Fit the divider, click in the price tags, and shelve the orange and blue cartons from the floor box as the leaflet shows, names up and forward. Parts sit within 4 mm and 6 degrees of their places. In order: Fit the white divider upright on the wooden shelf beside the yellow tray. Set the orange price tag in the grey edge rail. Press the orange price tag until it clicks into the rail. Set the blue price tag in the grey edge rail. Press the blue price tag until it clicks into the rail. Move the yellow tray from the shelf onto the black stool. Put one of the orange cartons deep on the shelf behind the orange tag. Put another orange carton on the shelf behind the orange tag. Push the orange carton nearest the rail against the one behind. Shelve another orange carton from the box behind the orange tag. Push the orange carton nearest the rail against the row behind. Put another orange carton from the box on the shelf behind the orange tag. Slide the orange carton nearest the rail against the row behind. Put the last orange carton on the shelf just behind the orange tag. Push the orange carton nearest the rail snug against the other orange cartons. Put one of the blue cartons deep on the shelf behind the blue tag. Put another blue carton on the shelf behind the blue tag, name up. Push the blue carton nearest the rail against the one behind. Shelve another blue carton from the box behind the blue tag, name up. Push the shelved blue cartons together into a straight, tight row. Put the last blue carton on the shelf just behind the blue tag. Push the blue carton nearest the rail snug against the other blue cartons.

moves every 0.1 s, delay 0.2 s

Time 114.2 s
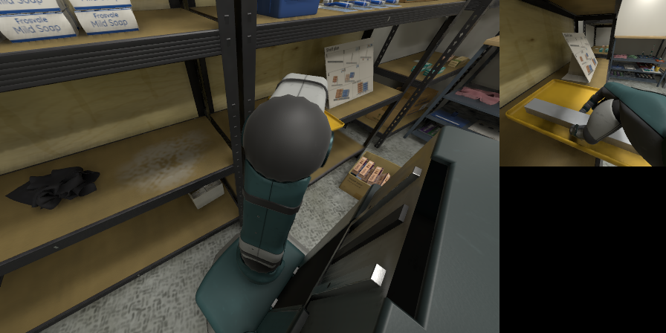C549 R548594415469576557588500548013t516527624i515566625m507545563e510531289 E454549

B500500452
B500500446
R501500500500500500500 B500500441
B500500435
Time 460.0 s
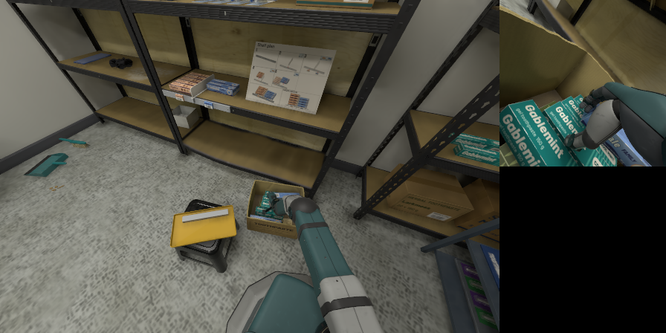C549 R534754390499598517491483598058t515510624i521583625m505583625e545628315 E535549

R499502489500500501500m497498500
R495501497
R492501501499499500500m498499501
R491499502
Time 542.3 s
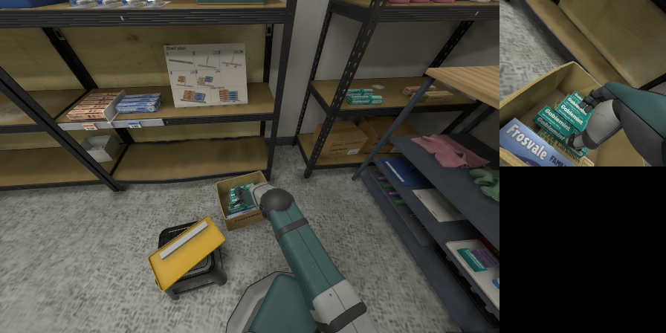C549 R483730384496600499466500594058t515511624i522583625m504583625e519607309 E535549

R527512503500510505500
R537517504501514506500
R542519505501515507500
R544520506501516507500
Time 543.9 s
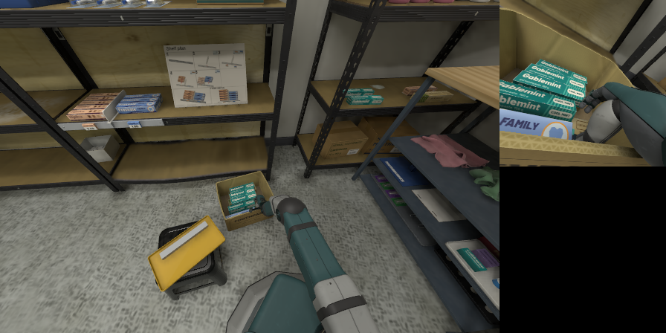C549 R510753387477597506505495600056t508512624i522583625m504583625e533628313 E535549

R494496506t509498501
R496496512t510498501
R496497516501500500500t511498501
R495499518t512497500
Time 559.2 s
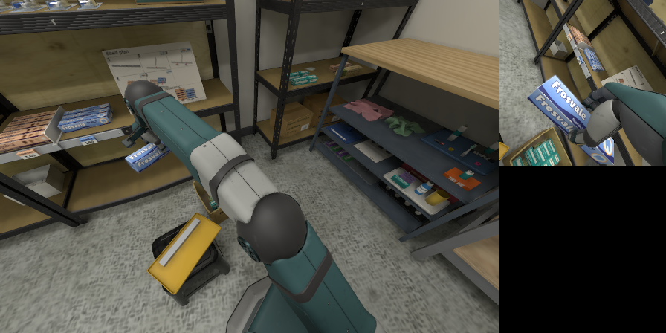C549 R422593357505599513418497557041t514519624i521574625m504575625e506559273 E535549

Rt502513498 B428504429
B426504427
B425505427
B426505428
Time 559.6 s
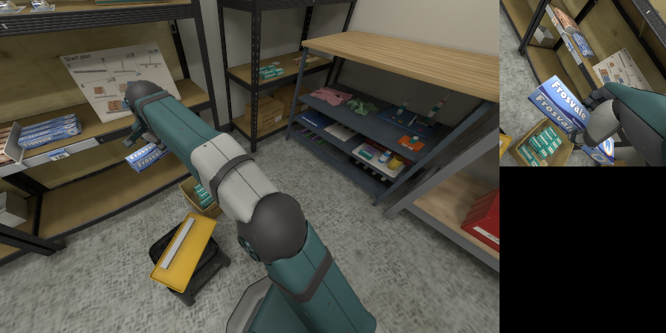C549 R422593357505599513418497558041t514518624i521574625m504575625e506559273 E535549

B428505429
B428505431
B430504433
B432504435
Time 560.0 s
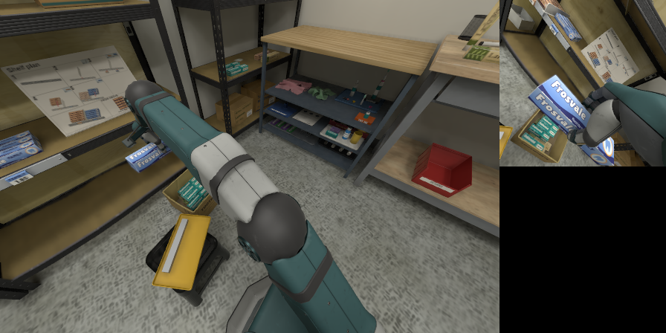C549 R422593357505599513418497558041t515518624i521574625m504575625e507559273 E535549

B435504437
B438504439
B442504444
B446503449
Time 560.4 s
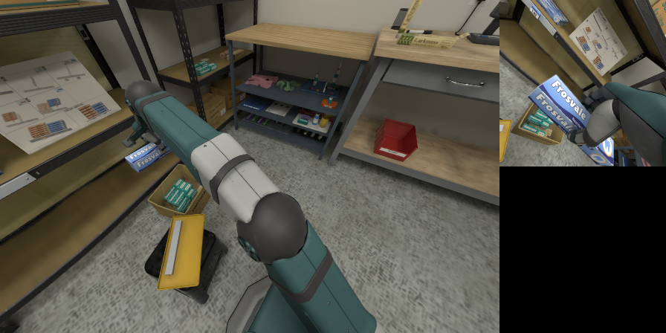C549 R422593357505599513418497558041t515518624i521574625m504575625e507559273 E535549

B450503454
B455502458
B460502463
R499499499 B466502469
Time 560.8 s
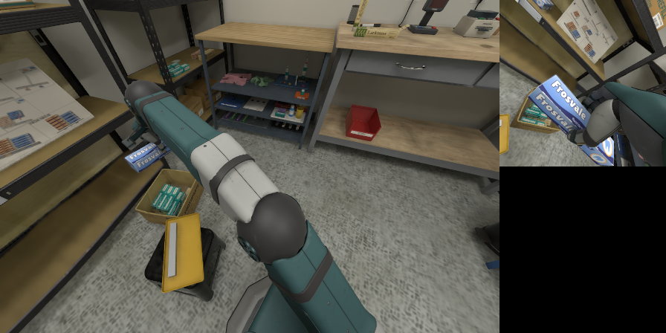C549 R422593357505599513418497558041t515518624i521574625m504575625e507559275 E535549

B471501474
B477501481
B483501486
R500499500 B490501491
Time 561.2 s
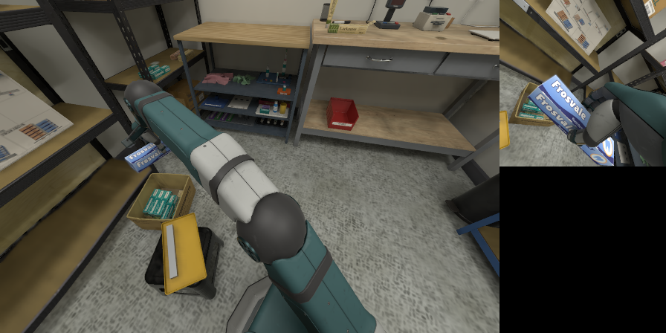C549 R422593356505599513418497557041t515518624i521574625m504575625e507559275 E535549

B496501496
hold
hold
B500500500
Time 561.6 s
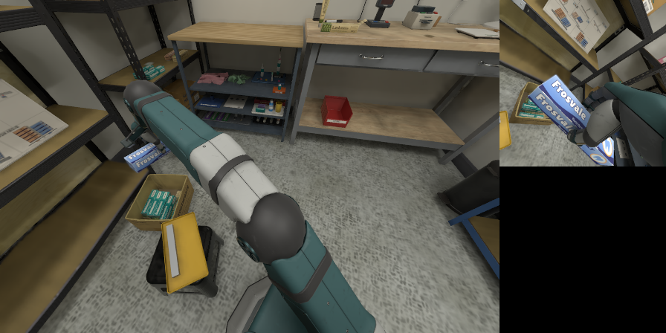C549 R422593356505599513418497557041t515518624i521574625m504575625e507559275 E535549

B497500497
B493500489
B487500480
B482500474
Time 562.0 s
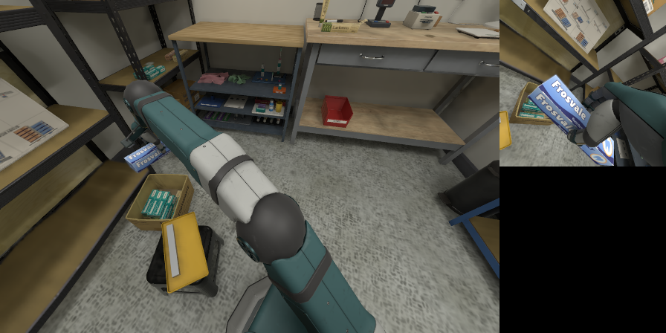C549 R422593356505599513418497557041t515518624i521574625m504575625e507559275 E535549

B477501468
R501499500 B472501461
B467501455
B463501448
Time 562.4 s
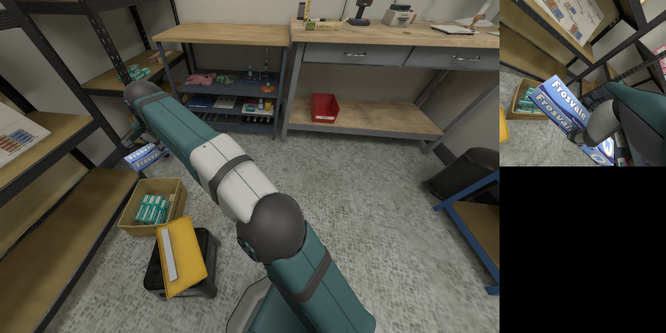C549 R422593356505599513418497557041t515518624i521574625m504575625e507559275 E535549

R501499501 B460502440
B456502433
B453503429
B451503424
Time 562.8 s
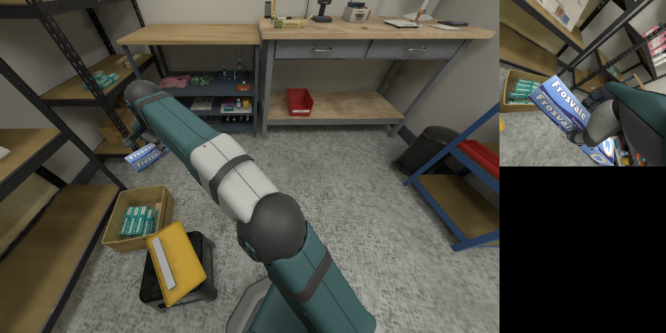C549 R422593357505599513418497558041t515518624i521574625m504575625e507559274 E535549

B449504421
R501499500 B447504419
B446504418
B446504417
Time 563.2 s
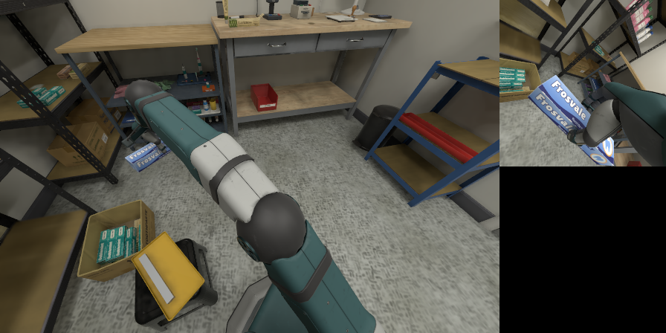C549 R422593357505599513418497558041t515518624i521574625m504575625e507559275 E535549

B446504417
B446504418
B447504420
B450504422
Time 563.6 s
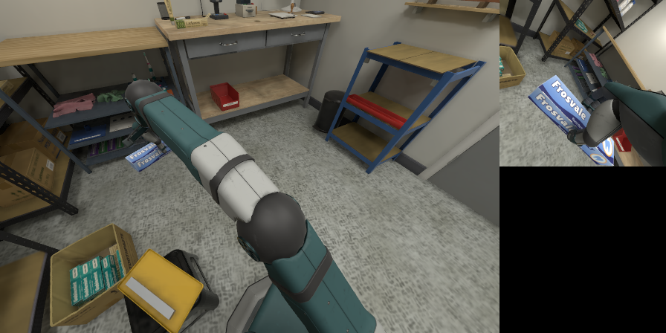C549 R422593357505599513418497558041t515518624i521574625m504575625e507559274 E535549

B452504426
R500499500 B455504432
B457503437
B461503443
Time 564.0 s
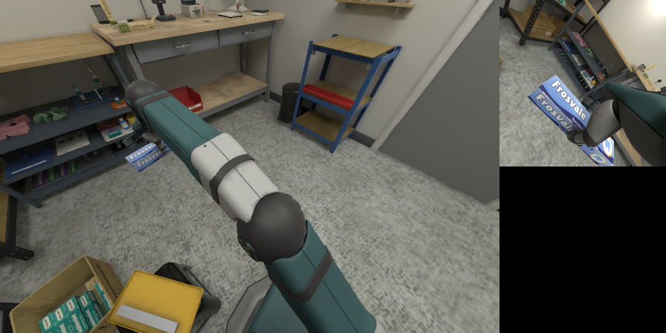C549 R422593357505599513418497558041t515518624i521574625m504575625e507559274 E535549

B466503449
R501499500 B470502456
B475502466
R499499499 B480501473
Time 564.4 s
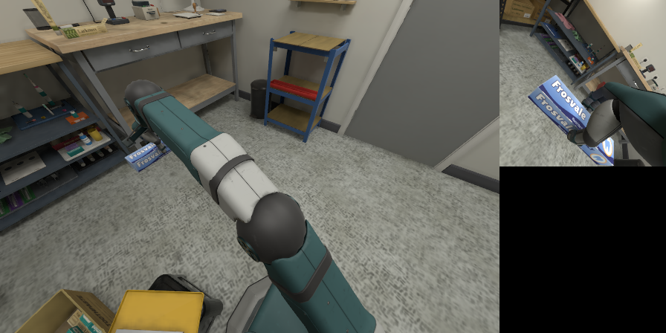C549 R422593357505599513418497558041t515518624i521574625m504575625e507559275 E535549

B485501481
B490501487
R500499499 B496501494
B500501500
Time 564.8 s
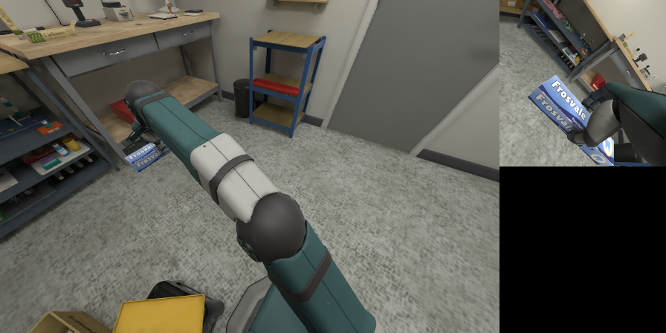C549 R422593356505599513418497557041t515518624i521574625m504575625e507559275 E535549

B501501505
B500501512
B500501520
R499498499 B500501528
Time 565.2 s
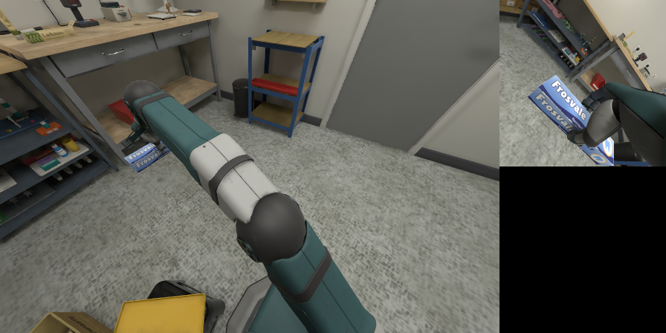C549 R422594356505599513418497557041t515518624i521574625m504575625e507559275 E535549

B500501534
B500501540
B500501546
B499501552
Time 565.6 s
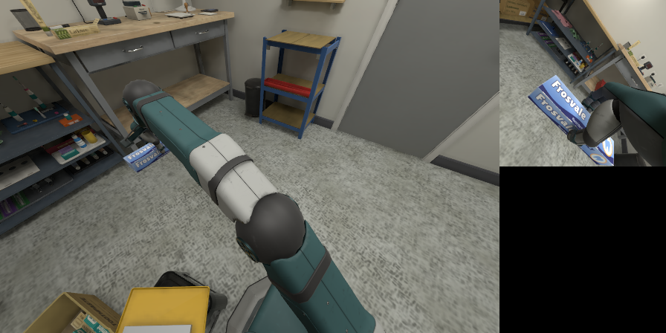C549 R421593356505599513418497557041t515518624i521574625m504575625e507559275 E535549

R500499499 B499501557
B499501563
B500501568
R500499500500500500500 B500501571
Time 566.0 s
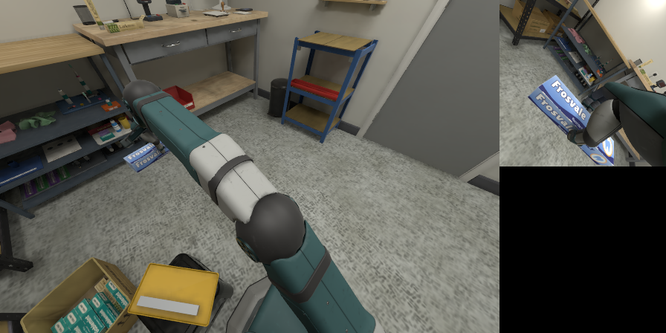C549 R421593356505599513418497557041t515518624i521574625m504575625e505559274 E535549

B499501574
B499501577
R500499499 B499501581
B499501583
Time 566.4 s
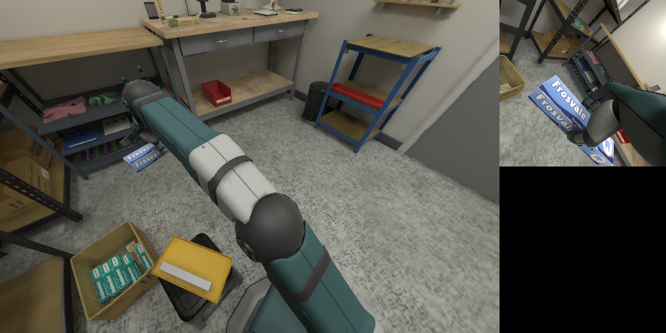C549 R421593356505599512418497557041t515518624i521574625m504575625e507559275 E535549

B499501584
B499501585
B499501585
B499501586
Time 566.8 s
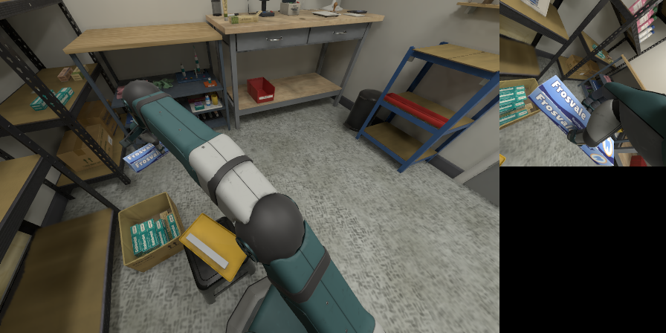C549 R421593356505599512418497557041t515518624i521574625m504575625e505559274 E535549

R500499499 B499502586
B499502584
B499502582
Rt502513498 B499502580
